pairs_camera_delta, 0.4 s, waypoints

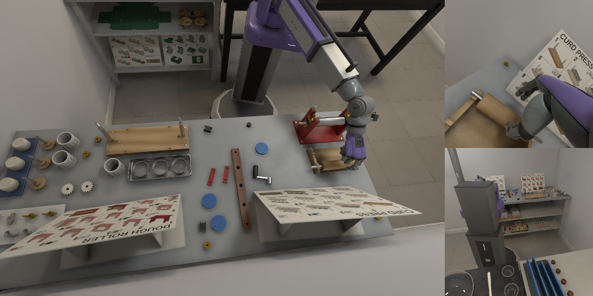R 510 49 857, -6 51 86, 15 85 -50, 56, tips 15 12 122, 24 83 123, 6 83 123, -8 31 78, -18 32 70. Base. Camera 1705, 7 -43 -90

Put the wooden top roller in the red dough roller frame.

position x=-10 y=+18 z=+39 rotation rx=+0.2 ry=+0.4 rz=-0.2 grip=-15 thumb thumb_x=+0 thumb_y=+12 thumb_z=-1 index index_x=+0 index_y=-8 index_z=+0 middle middle_x=+0 middle_y=-7 middle_z=+0 ring ring_x=+0 ring_y=+0 ring_z=-3 little little_x=+0 little_y=+0 little_z=-2 | base forward=+0 left=+0 turn_left=+0.0
